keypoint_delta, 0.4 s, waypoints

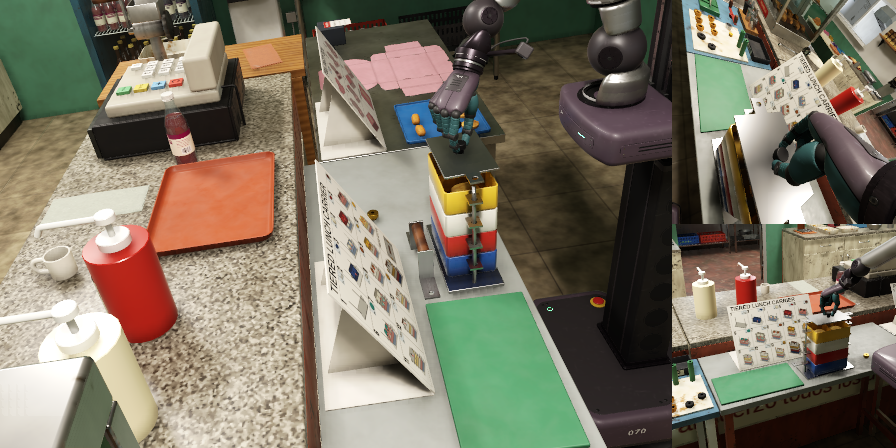R 167 593 1093, 0 100 -1, -65 -1 -76, 9, tips 15 29 124, 16 62 125, 7 45 63, -10 43 56, -22 42 51. Base. Camera 872, -7 56 82, 99 13 0

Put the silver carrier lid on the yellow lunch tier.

R503504500490500494502500508t501511498i501489497m500500500r500500500l500500500 B500500500
